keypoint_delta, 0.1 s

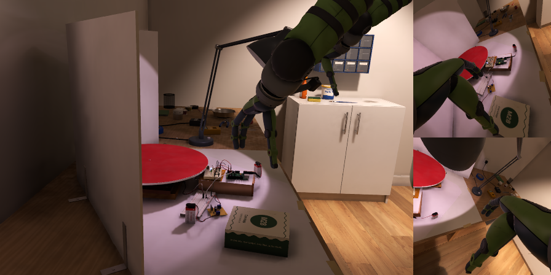R 396 148 1216, 0 100 0, -69 0 72, 118, tips 15 -28 141, 23 110 144, 6 110 144. L 122 243 767, -1 100 6, 46 5 -88, 118, tips 15 27 141, 23 -110 144, 6 -110 144. Camera 454, 1 26 96, 100 -3 0

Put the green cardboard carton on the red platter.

R500500500500500500500500500 L504534485475505502524492521
